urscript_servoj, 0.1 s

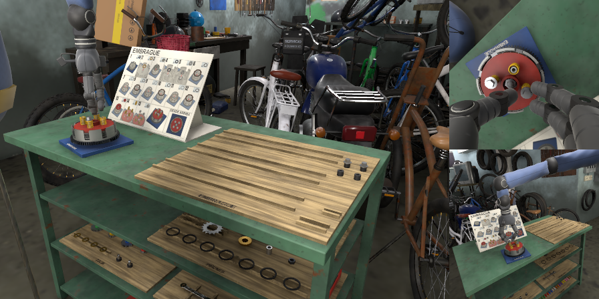R joints 85 4 -99 80 -79 -4 140, 770 159 119, 1 0 -100, 90 44 1, 18, tips 0 -21 177, 15 19 178, -15 20 178. Torso joints 785. Base. Camera -171 -511 403, 90 24 -37, 25 -97 0
servoj([1.4905, 0.0717, -1.7356, 1.3901, -1.3868, -0.0612, 2.4360])
rq_move(225)
set_thumb([0.000, -0.021, 0.177])
set_index([0.015, 0.019, 0.178])
set_middle([-0.015, 0.020, 0.178])
set_torso([0.785])
set_base([0.000, 0.000, 0.0000])

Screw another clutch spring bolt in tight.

servoj([1.5180, 0.0702, -1.7782, 1.3963, -1.3480, -0.0247, 1.9986])
rq_move(224)
